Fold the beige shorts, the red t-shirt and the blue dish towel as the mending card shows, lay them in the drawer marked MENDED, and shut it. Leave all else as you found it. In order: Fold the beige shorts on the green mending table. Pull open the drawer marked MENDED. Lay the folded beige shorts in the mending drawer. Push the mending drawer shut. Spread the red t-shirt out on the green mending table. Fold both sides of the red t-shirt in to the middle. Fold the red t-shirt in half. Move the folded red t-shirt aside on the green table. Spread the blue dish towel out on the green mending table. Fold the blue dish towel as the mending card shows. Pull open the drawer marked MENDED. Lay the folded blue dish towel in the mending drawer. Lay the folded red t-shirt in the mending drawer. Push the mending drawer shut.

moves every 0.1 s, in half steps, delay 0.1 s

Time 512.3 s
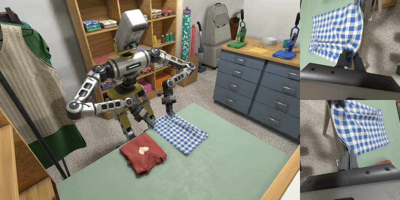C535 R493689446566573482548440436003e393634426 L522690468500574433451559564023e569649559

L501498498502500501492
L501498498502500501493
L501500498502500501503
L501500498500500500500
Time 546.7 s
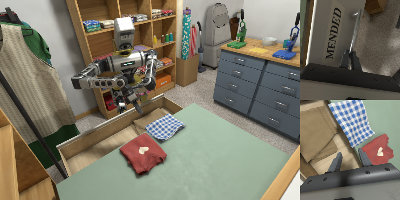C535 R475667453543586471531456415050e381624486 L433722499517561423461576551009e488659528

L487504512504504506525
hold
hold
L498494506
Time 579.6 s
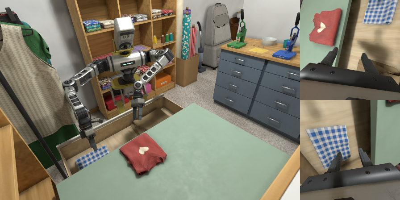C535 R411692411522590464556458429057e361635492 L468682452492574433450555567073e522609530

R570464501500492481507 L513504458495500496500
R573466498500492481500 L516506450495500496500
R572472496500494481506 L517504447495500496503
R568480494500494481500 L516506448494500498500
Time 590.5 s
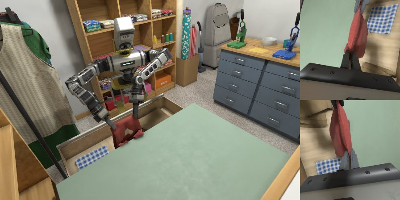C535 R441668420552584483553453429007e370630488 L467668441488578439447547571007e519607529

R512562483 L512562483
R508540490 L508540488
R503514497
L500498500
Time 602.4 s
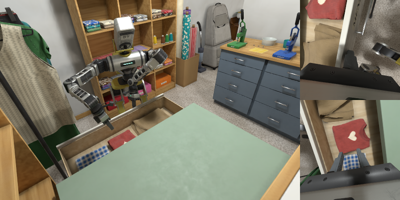C535 R428682440528596509560490420041e365632490 L456707512497592461443530577000e511607527

L533506454487498489500
L543506443482496485500e494498500
L545506440480496484500e492498499
L547508438480498484500e496502499
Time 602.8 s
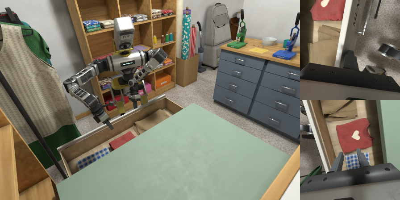C535 R428682441528595509560489420041e365632490 L461707506502589454445540574000e510607527

L549508435480498484500e499506497
L549508435480498484500
L549508435481498487500e512520496
L549508435481498487500e523530495
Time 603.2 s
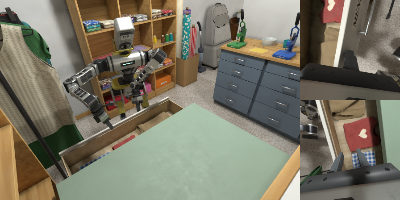C535 R428682441528595509560489420041e365632490 L467707497509583445449552569000e510607527

L549508435481498487500e520530497
L549508435482498485500e520532497
L551510433482498485500e527538497
L551510433481498487500
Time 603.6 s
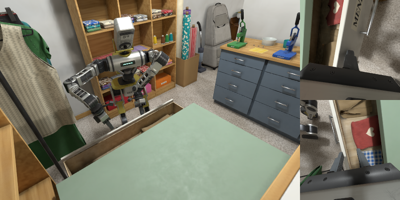C535 R428682441528596509560489420041e365632490 L474708488516575436454563562000e514612526

L551510433481498487500e520532498
L551510433483498488500e525540501
L551510433483498488500
L551510433485498488500
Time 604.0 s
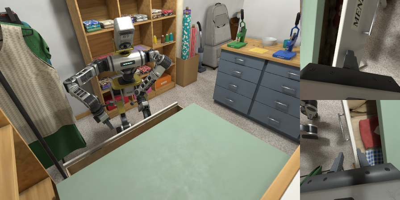C535 R428682441528596509560489420041e365632490 L482708477522565427460574554000e518619526

L549512433487498489500e518532502
L551512433488498492500e528536506
L552514431489500494500
L551514433492500493500
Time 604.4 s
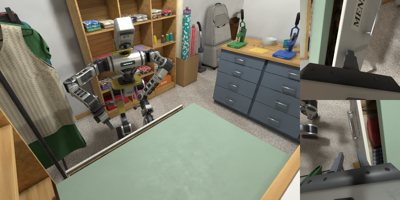C535 R428682441528596509560489420041e365632490 L490708467527556422465581546000e521624526

L547514438494500494500
L543514445493500495500e512528502
L536514451e521532507
L533514456
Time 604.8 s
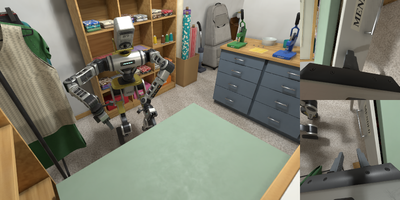C535 R428681441528596509560489420041e365632490 L497708457529549418469586541000e523628527

L530514462500500500500
L528514463
L527514465
L524514468502498501500
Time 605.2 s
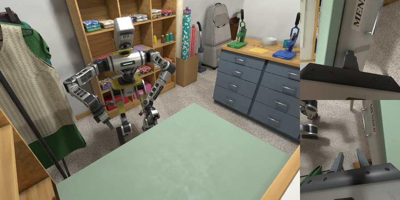C535 R428682441528595508560489420041e365632490 L501708452530548417470587540000e525631528

L520514473
L516514478502500501500
hold
L514514484
hold
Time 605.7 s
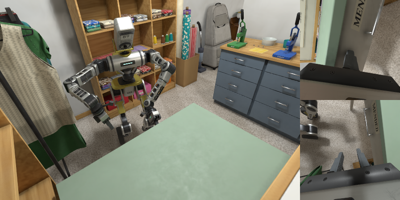C535 R428682441528595509560489420041e365632490 L503708450530548417470587539000e525631528

hold
R504498501499500502506 L506512496506500502510
R509494505499500504513 L499512510507500505513
R510490508 L491508524507500505500
R511486512497500501506 L488496534507500505507
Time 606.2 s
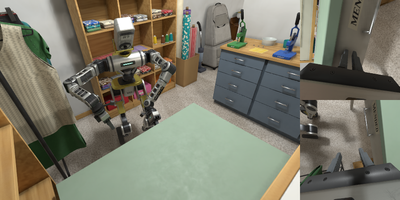C535 R429681441527596508560490421054e365632490 L503710451530550419469585542013e526631528

R512488515497500501500 L481494540507502505500
R512490515497500503510e497486501 L481494542506500506518e509478505
R511490517499500504500 L479494546510500508500
R513490517501500504510 L479490546516500510518
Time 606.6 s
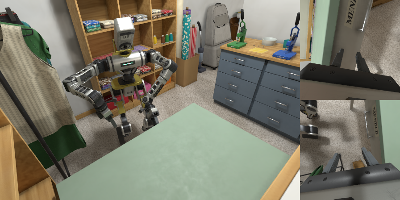C535 R431678444525597506560489421070e365630490 L499709460527555421466582546038e528628529

R514490520501500504500 L478484550517500512500
R516490521499500504511 L479480552517500512518
R515490522499502504500 L480476557517500512500e516464514
R517492523499500504510 L479472558517500512518e517462517
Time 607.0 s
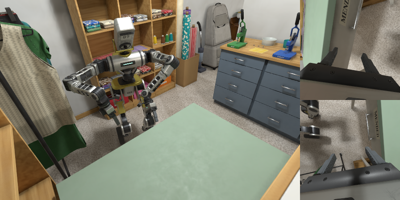C535 R435676449522597506560491421091e365628490 L495705471522567429459572555074e532622531

R517492525499500504500 L479468560517500512500e519462519
R518492528501500504509 L479466565517500512518e517458523
R519492530501500504500 L476462568517500512500
R518492528 L479464565515498512500
